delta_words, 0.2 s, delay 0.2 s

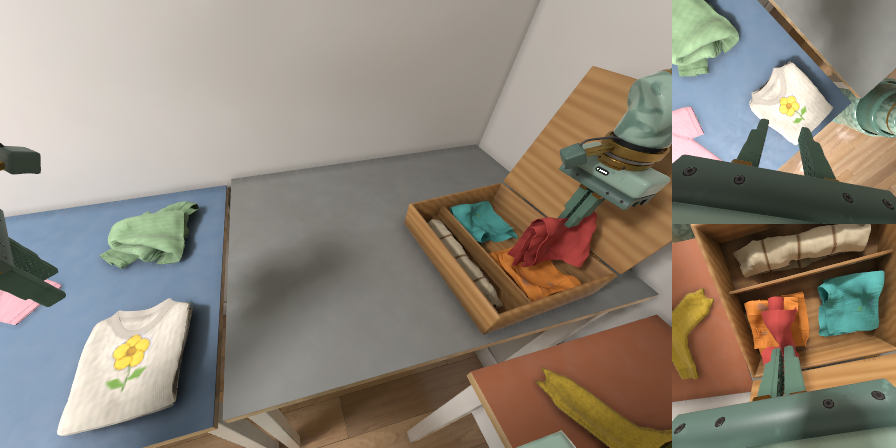R 425 338 345, 1 100 0, -30 0 95, 4. L -364 290 179, 5 100 8, 70 2 -71, 39. Base. Head -14 46. Camera 503, 0 72 70, 100 0 0

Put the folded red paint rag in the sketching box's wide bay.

R left 11 down 39 away 33 tipnear 4 tipright 1 close 4 L right 0 B500500500 E501500
